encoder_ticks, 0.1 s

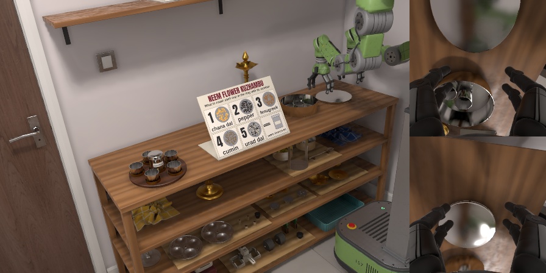R joints 6 1 46 59 129 137 -64, 532 -244 98, -2 0 -100, -99 -12 2, 99, tips 18 -58 146, 18 58 146, -18 58 147, -18 -58 146. L joints -24 11 44 47 46 -129 78, 533 -5 100, -2 1 -100, -99 -12 1, 99, tips 19 57 146, 18 -58 146, -18 -58 146, -18 58 146. Torso joints 769. Base. Camera -931 1531 883, 79 -42 -45, -51 -86 -9
2115,2065,2570,2720,3511,3603,1316,99,18,-58,146,18,58,146,-18,58,147,-18,-58,146,1773,2176,2546,2586,2577,576,2932,99,19,57,146,18,-58,146,-18,-58,146,-18,58,146,769,0,0,2048

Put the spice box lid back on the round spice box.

2134,2134,2501,2697,3552,3542,1396,100,18,-58,147,18,58,146,-18,58,147,-18,-58,147,1773,2250,2473,2554,2540,636,2837,99,19,58,146,18,-58,146,-18,-58,146,-18,58,146,769,0,0,2048
